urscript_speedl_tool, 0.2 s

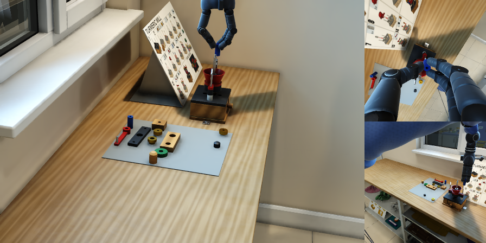R 147 577 1875, 5 100 1, 99 -6 15, 4, tips 0 -14 176, 15 13 177, -15 13 178. Base. Camera 814, 2 42 91, 100 -6 0

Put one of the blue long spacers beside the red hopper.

speedl(in_tool([0.003, 0.001, 0.038, 0.00, 0.00, 0.00]), a=5)
rq_move(255)
set_thumb([0.000, 0.000, 0.000])
set_index([0.000, 0.000, 0.000])
set_middle([0.000, 0.000, 0.000])
set_base([0.000, 0.000, 0.00])
